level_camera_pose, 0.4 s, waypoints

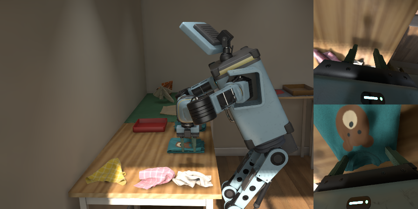R 182 614 1669, 0 100 -1, 17 1 99, 109. L 129 569 1447, 1 100 0, 99 -1 -16, 47. Base. Camera 1430, -1 22 98, 100 6 0
R546654667500600499517501599109 L532642612501600500599499484047 B500500500

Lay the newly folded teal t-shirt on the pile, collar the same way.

R545657667500600499518501598109
